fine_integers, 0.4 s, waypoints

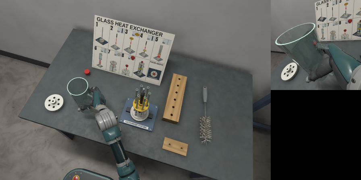R 496 73 98, 0 79 -61, 100 0 0, 96, tips 15 -12 123, 21 106 124, 4 106 125, -13 107 122, -28 104 102. Base. Camera 205 -235 918, 45 9 -89, 28 -96 4
49643,7280,9840,-16791,-16679,-8225,9600,1533,-1207,12299,2088,10617,12404,400,10605,12542,-1272,10690,12163,-2791,10414,10234,0,0,0

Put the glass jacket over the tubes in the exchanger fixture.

49628,7289,9846,-16788,-16702,-8229,8676,1540,-46,12397,2106,10583,12350,405,9763,12538,-1265,9807,12169,-2796,9997,10502,-3,5,0
